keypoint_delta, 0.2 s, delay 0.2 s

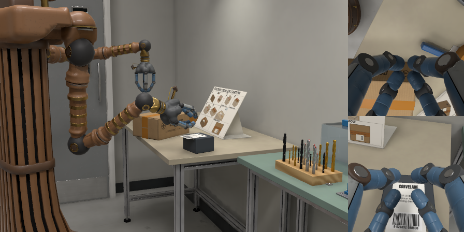R 82 305 1794, 76 37 53, 19 66 -73, 29, tips 0 -25 179, 24 0 179, 0 24 179, -25 0 179. L -188 216 2424, 0 100 0, -15 0 99, 14, tips 0 17 179, 16 0 179, 0 -17 179, -16 0 179. Base. Camera 467, 0 16 99, 100 0 0

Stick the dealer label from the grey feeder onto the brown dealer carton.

R499499502499497503501503496t500500500i500500500m500500500r500500500 L499500502500501495499501504t500500501i500500500m500500500r500500500 B438548464
